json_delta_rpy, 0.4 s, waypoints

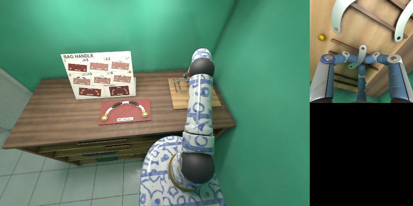R 641 -197 19, 0 1 -100, 100 -10 0, 18, tips 0 -18 133, 14 9 132, -14 9 132. Base. Head -6 56. Camera 12 144 712, 56 -6 -83, -10 -99 0

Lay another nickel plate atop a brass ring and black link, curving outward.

{"arm": {"position": {"x": -6.4, "y": 20.8, "z": 39.8}, "rotation": {"roll": 0.0, "pitch": -0.1, "yaw": 1.0}, "grip": 0.02, "thumb": {"thumb_x": 0.0, "thumb_y": 2.6, "thumb_z": -1.7}, "index": {"index_x": -1.7, "index_y": -2.2, "index_z": -1.5}, "middle": {"middle_x": 1.7, "middle_y": -2.8, "middle_z": -0.9}}}
